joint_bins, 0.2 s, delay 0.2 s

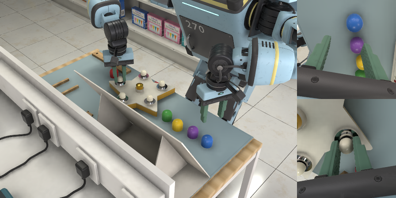R joints 130 34 -114 111 -84 71 19, 456 -140 68, 0 1 -100, 82 -57 0, 22. L joints 126 61 -100 120 94 -87 -54, 432 283 119, 1 0 -100, 92 -39 1, 51. Torso joints 417. Base. Camera 1117 694 809, -55 -56 -62, -71 71 -1

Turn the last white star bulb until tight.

131 126 124 128 130 125 219 42 128 128 128 128 128 128 128 119 128 128 128 128
